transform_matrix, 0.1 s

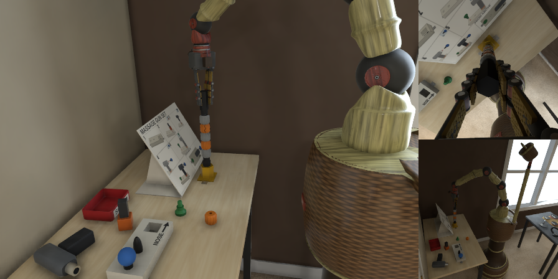R 551 -330 1098, 0 1 -100, -73 -68 0, 28. Base. Camera 340 821 1370, 16 -92 -35, -99 -15 -4
matrix: 0.682 -0.732 -0.001 0.551 -0.732 -0.682 0.006 -0.330 -0.005 -0.004 -1.000 1.098; gripper: 0.028
base: 0.000 0.000 0.000

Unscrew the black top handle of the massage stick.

matrix: 0.709 -0.705 -0.002 0.550 -0.705 -0.709 0.006 -0.330 -0.006 -0.003 -1.000 1.097; gripper: 0.043
